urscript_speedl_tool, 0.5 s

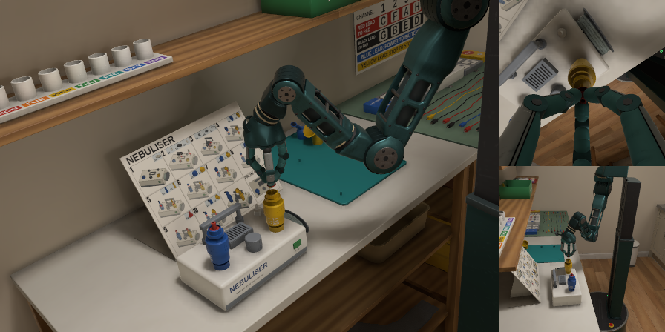R -30 605 1077, 0 100 0, 90 0 -44, 5, tips 0 -10 152, 10 6 152, -9 5 152. Base. Camera 827, -6 47 88, 99 13 0

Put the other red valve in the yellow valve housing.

speedl(in_tool([-0.002, -0.002, 0.010, 0.01, 0.03, -0.02]), a=5)
rq_move(255)
set_thumb([0.000, 0.000, 0.000])
set_index([0.000, 0.000, 0.000])
set_middle([0.000, 0.000, 0.000])
set_base([0.000, 0.000, 0.000])
